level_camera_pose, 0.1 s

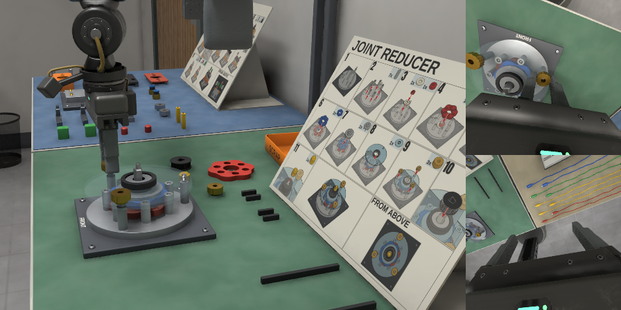R -12 28 308, 0 100 0, 16 0 -99, 110. L -195 317 842, 0 100 0, -37 0 93, 27. Base. Camera 398, 0 34 94, 100 -1 0
R497507327500600500516500401110 L451579460500600500463500593027 B500500500

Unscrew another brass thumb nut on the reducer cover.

L451580460500600500422500562001
